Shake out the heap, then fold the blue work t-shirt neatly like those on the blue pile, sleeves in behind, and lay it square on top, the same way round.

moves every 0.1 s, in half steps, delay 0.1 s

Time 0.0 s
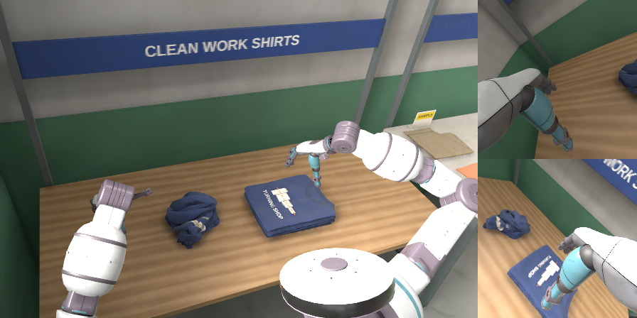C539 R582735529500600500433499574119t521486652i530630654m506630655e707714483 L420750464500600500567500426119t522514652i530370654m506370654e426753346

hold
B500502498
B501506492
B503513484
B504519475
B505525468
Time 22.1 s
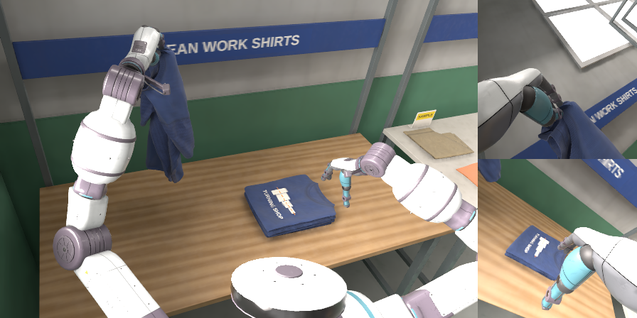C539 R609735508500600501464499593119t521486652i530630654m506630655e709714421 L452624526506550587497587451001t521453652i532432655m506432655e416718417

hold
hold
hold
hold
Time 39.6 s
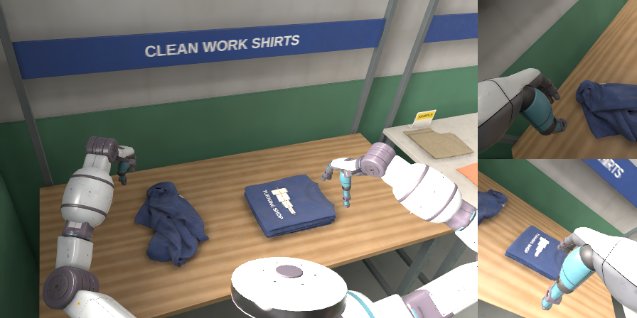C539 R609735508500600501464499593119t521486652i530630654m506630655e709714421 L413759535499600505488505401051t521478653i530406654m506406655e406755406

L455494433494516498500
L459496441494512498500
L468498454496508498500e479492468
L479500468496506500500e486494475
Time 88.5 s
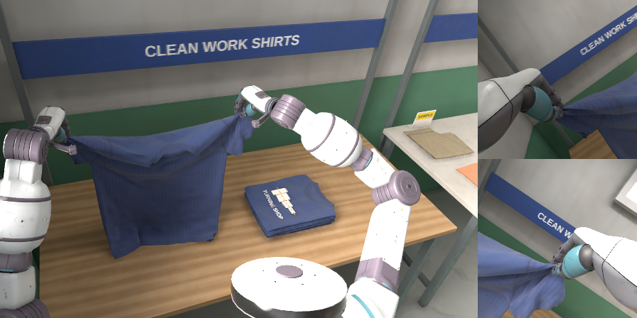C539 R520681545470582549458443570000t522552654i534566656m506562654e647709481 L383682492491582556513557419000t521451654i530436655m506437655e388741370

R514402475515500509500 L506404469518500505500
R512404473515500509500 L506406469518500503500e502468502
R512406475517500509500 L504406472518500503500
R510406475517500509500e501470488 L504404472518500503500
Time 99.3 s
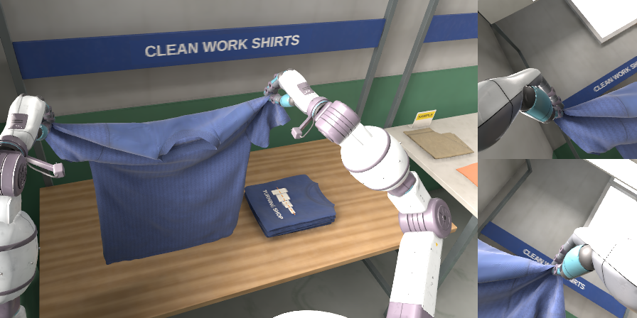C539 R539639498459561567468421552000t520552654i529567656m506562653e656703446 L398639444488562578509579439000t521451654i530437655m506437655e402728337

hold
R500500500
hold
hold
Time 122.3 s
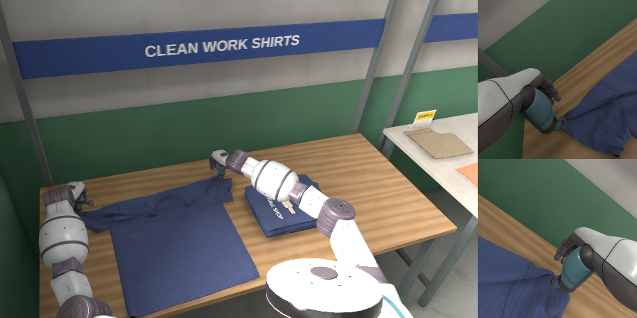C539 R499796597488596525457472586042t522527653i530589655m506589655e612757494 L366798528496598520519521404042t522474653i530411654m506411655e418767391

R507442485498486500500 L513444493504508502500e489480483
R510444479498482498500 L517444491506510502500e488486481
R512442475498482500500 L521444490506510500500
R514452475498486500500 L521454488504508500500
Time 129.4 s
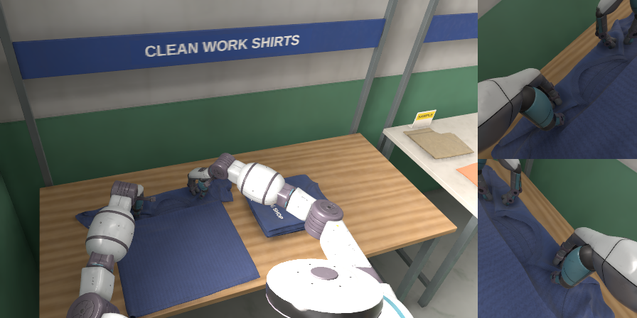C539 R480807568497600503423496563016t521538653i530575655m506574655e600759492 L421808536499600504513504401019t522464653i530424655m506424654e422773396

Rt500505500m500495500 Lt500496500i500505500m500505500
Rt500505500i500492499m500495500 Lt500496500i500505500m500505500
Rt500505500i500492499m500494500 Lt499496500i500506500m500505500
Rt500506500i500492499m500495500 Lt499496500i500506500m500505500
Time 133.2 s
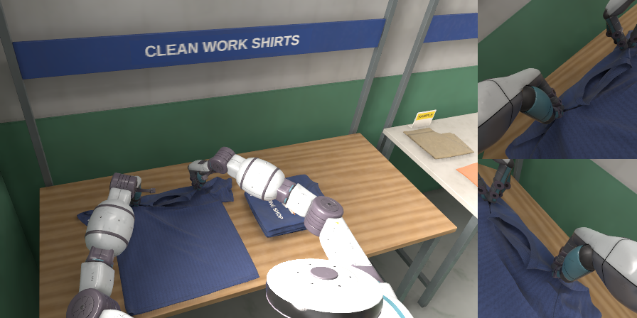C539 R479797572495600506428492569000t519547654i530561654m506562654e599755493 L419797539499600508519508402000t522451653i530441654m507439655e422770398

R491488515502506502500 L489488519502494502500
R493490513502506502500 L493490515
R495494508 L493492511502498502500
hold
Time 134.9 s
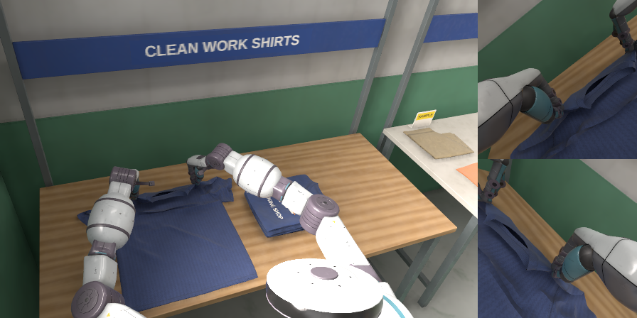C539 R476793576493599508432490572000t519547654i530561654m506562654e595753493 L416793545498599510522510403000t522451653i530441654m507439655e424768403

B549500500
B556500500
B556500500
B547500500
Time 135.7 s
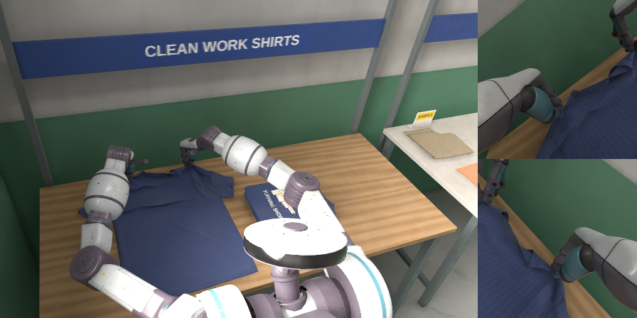C539 R465795607494600507432491573000t519547654i530561654m506562654e583753523 L404795576498600509522509403000t522451653i530441654m507439655e413768433

hold
hold
hold
hold
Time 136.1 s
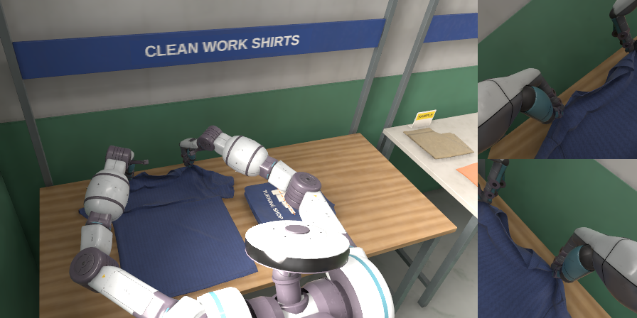C539 R465794606494600507432490572000t519547654i530561654m506562654e583753522 L405794574498600510522510403000t522451653i530441654m507439655e413768432

hold
hold
hold
hold
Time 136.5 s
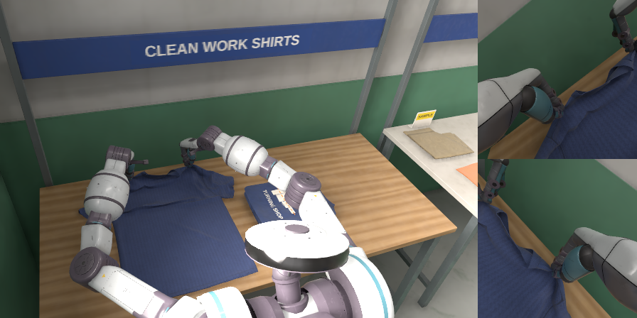C539 R465794606493600507432490572000t519547654i530561654m506562654e583753522 L405794574498599510522510403000t522451653i530441654m507439655e413768432

hold
hold
hold
R496500500502510502500 L492500505502494502500
R492500501504518504500 L487500511504488502500
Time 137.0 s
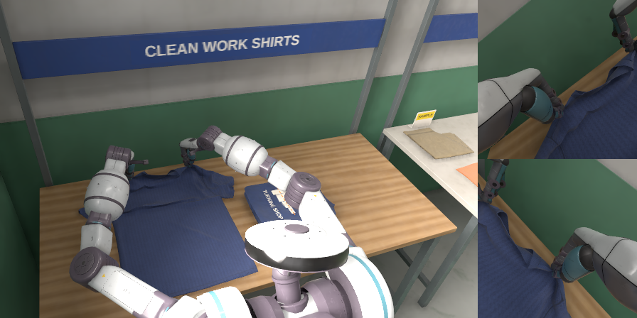C539 R465794606494600507432490572000t519547654i530561654m506562654e583753523 L405794574498600510522510403000t522451653i530441654m507439655e413768432

R488502501504522504500 L483502515506484502500
R490502501504524504500 L483502515506482502500
R488502501506524502500 L483502513506482504500
R490500503506524502500 L485502513504484504500
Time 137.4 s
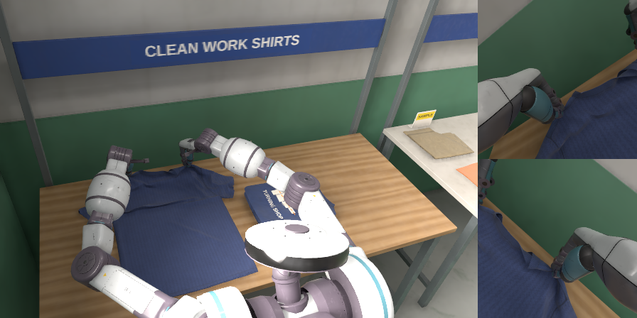C539 R463794606492599511443487581000t519547654i530561654m506562654e582753522 L401794577496599513532513406000t522451653i530441654m507439655e414768434

R490500501504520502500 L487502511504486504500
R494502500504516502500 L489500509504490502500
L494500506
hold
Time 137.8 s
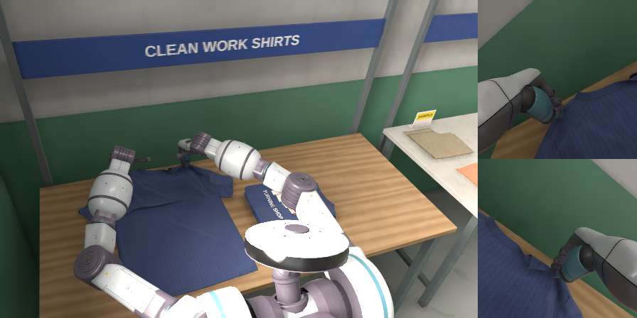C539 R461794607493599515456483588000t520547654i530561654m506562654e579753522 L398795579493599515541517410000t522451653i530441654m507439655e415769435

L500500500
hold
L500500500500498500500
L500500500
hold
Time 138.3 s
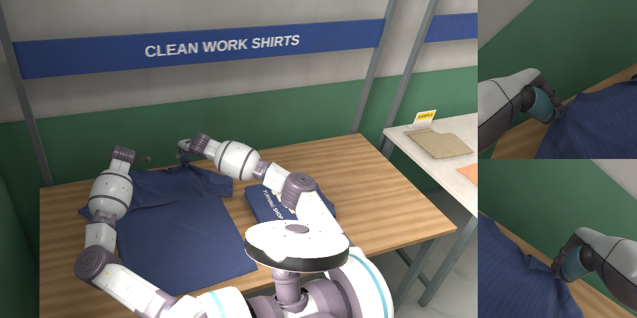C539 R461795607493598516457483588000t520547654i530561654m506562654e579753522 L398794580493598516542517411000t522451653i530441654m507439655e415769435

hold
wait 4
R498502502498504500500 L498502502
R498506502496510500500 L498506502498498500500
R498510504496514498500 L498512504496496498500
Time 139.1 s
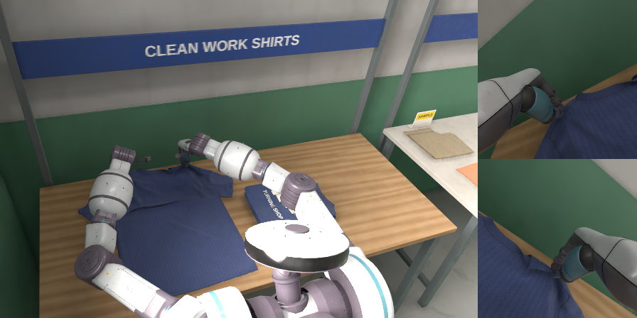C539 R461795607493599515458484589000t520547654i530561654m506562654e579753521 L398795580493599516542517411000t522451653i530441654m507439655e415769436

R500512506496518498500 L496516506496494498500
R498512506494520498500 L496516506496492498500
R498514506494520498500e463490491 L496516506496492498500
R498516506494520496500 L496518504496492498500
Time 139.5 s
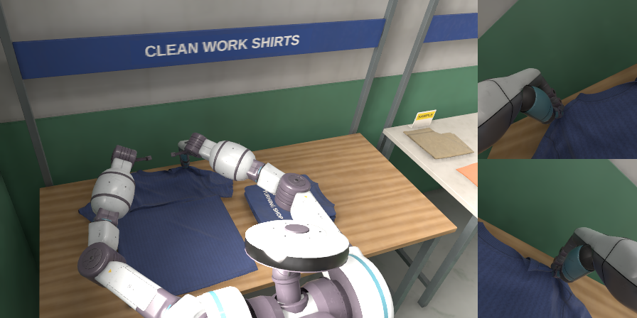C539 R461797608495599511470488595000t520547654i530561654m506562654e574753520 L398798581494599512546514412000t522451653i530441654m507439655e417769438

R498516504494520496500 L496520506496494498500
R498518506494520498500 L496520506496494498500
R498520506494520498500 L496520506496494498500
R498520506496520498500 L496520506496494500500
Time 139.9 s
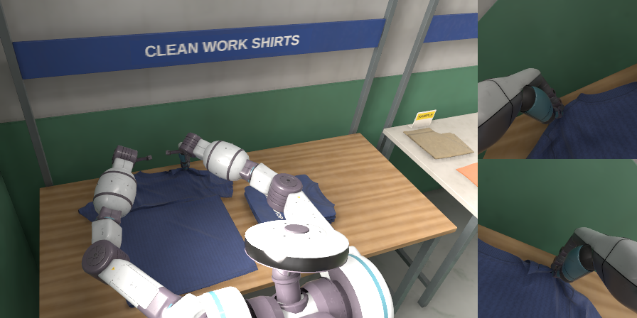C539 R461801609498600507483493598000t520547654i530561654m506562654e566752517 L397802582495599509550510414000t522451653i530441654m507439655e419769441

R496520504498520498500 L496520506498496500500
R496520506498518498500 L496518506498496498500
R498518506498516498500 L496518504
R500514504498512498500 L498514504498498498500
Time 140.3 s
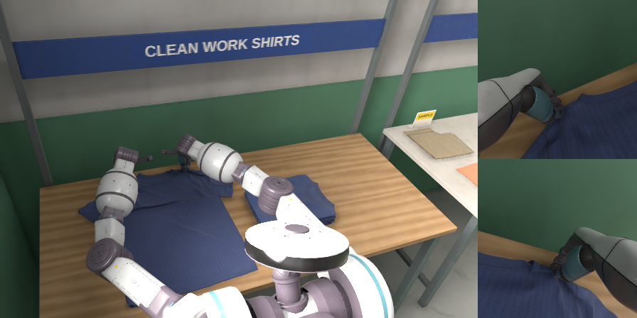C539 R460805610499600504496496600000t520547654i530561654m506562654e557752513 L396806583496600507553508416000t522451653i530441654m507439655e421770443

R500510502500508500500 L498510500
R500504502500506500500 L500504500
R500502500
hold
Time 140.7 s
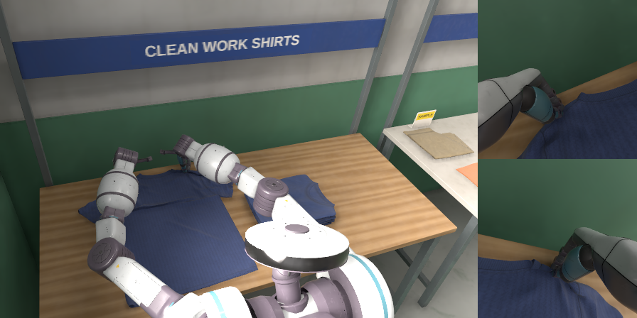C539 R460806611499600503502497600000t520547654i530561654m506562654e552753511 L396807583496600506554507416000t522451653i530441654m507439655e422770444

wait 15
Rt505533486i499480491 Li498518492
Rt504522491i500491496m500499497 Lt502480492i499505498m499503496
Rt502500497i500509500m500513500 Lt500502498i500488502m499487500
Rt502485500i500522502m500522501 Lt500518501i501478502m499479500
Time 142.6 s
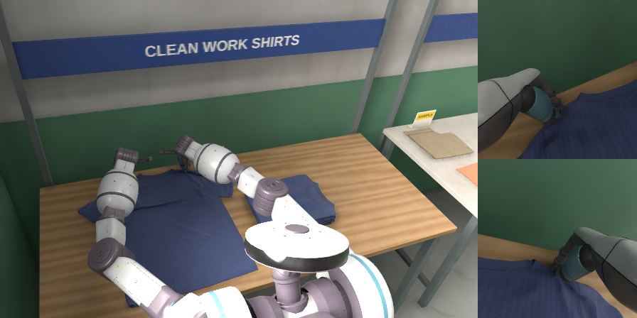C539 R460807610500600503502497600000t520547654i530560654m506562654e552752511 L396807583496600506554507416000t521451653i530440654m507438655e422770444

Rt502482500i499524500m500521501 Lt501521501i501476500m500480500
Rt501482501i500520499 Lt501516501i500482498m500486500
Rt500492500i500508499 Lt500506500m500494500
Rt500496500 Li499497500
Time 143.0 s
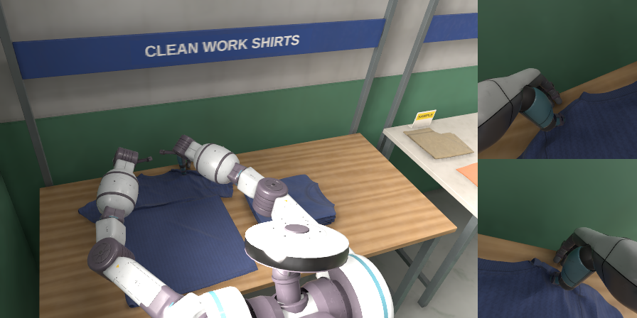C539 R460807610500600503502497600032t521532653i530584655m506584654e552753511 L396808583496600506554507416031t521469654i531418655m506417654e422770444

Ri500499500
Rt500499500 Lt500499500
hold
Rt500501500
R500498500 L500498500
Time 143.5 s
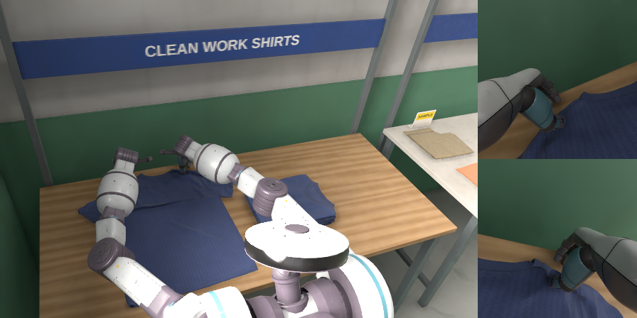C539 R460807610500600503502497600036t521529653i530585654m505586654e552753511 L396808583496600506554507416034t522469653i530415655m506415655e422770444

R500490502 L498490502
R500480502t500501500 L498480502e496482504
R498468502 L500468502
R498460502 L500460502
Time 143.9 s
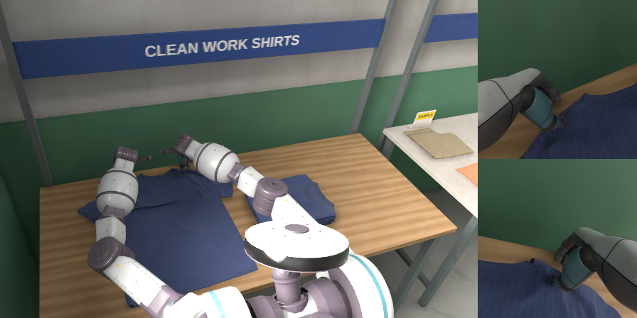C539 R460805611500600503502497600035t521530653i530585654m505586654e552752511 L396806584496600506554507416034t522469653i530415655m506415655e422769445

R498452502 L500452502
R500450502 L498452502
R500468502 L500466502
R500488502
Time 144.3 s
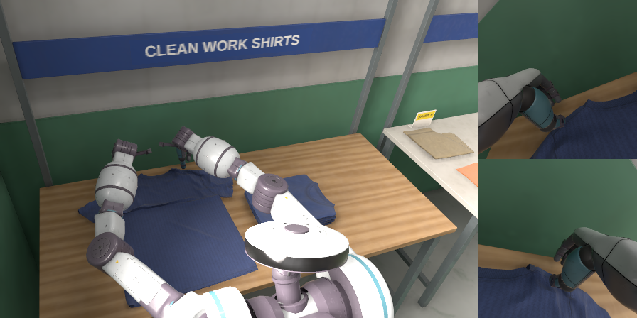C539 R460796611500600503502497600035t522530653i530585654m505586654e551747510 L396797584496600506554507416034t522469653i530415655m506415655e422765446

L500502500
hold
hold
hold
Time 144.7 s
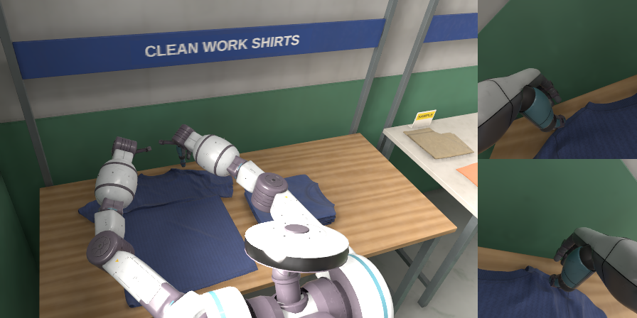C539 R460794611500600503502497600035t522530653i530585654m505586654e550746510 L396795584496600506554507416034t522469653i530415655m506415655e422764446

R504494500500498500500 L509488487500506500500
R506490504500494500500 L518478474498516500500
R512484505500492500500 L529462458498526500500
R514478505500490500500 L540450447498534498500
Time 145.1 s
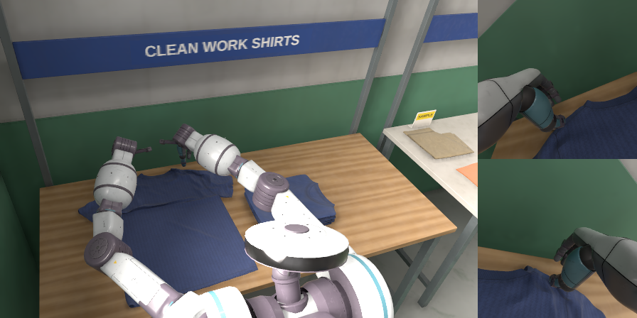C539 R461793612500600504501496600035t522530653i530585654m505586654e552746511 L397793582496600506550507413034t522469653i530415655m506415655e420764444

R519478507500490500500e540488519 L543446438498538498500e459490443
R519478507502490502500 L545448440498540498500
R519480507502490500500 L546458442498540498500
R519484509500490500500 L548468446498538496500
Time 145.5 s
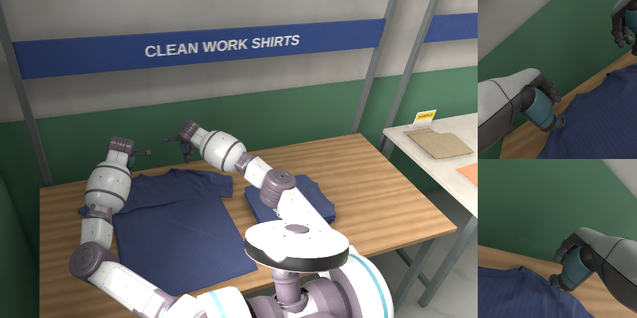C539 R464789613499600505494495600035t522530653i530585654m505586654e559744515 L406783570497600506527507404034t522469653i530415655m506415655e412763433

R519484511500490500500 L546480448498538496500
R519486509500490500500 L546490450498538498500
R521488508500488500500 L548496452498540498500
R521492508500488502500 L549498454498540498500
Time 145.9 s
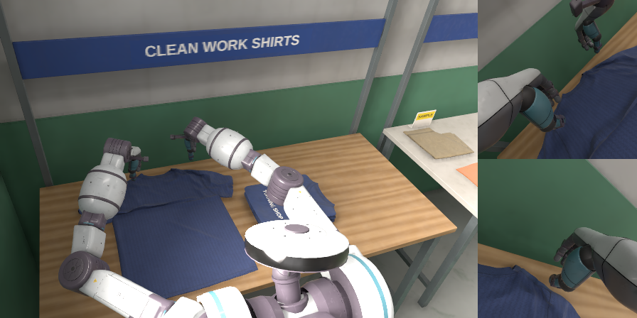C539 R468785614500600505486495599035t521530653i530585654m505586654e565743517 L416778560499600506500506400034t522469653i530415655m506415655e407765425

R523496510500490502500 L549502454496540500500e490506477
R523498510500490500500 L551502456496538500500e490502479
R523498510500490500500 L551500456498538500500e492506481
R523498510500490500500 L551500456498538498500e495508484
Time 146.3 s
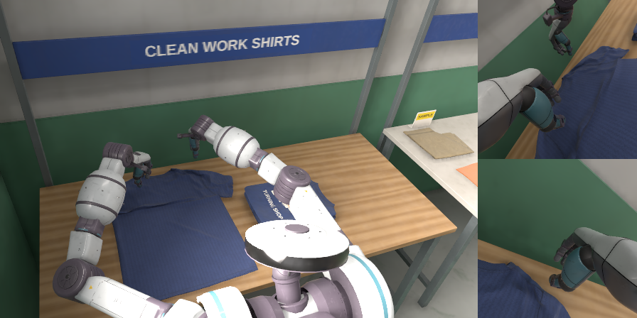C539 R472784616499600506479494598035t521530653i530585654m505586654e572744520 L426778550499600505473504404034t522469653i530415655m506415655e405766420

R523498510500490502500 L551502456498540498500e495504488
R523498510500490502500 L553502458498540498500e497506492
R525500512500490500500 L555502460498538500500
R525498514500490500500 L555502462496538500500
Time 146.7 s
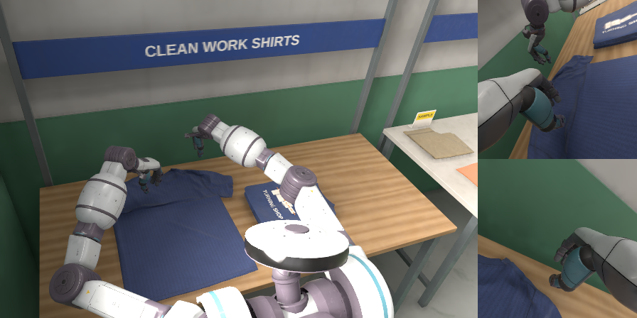C539 R477784618498600506472494596035t521530653i530585654m505586654e578745522 L436778541500600504448504415034t522469653i530415655m506415655e404768416

R525498512500490502500 L555502462496538500500
R525498512502490502500 L557502461498540500500
R527500514502490500500 L557502461498540500500
R525498514500490500500 L557504463498540500500
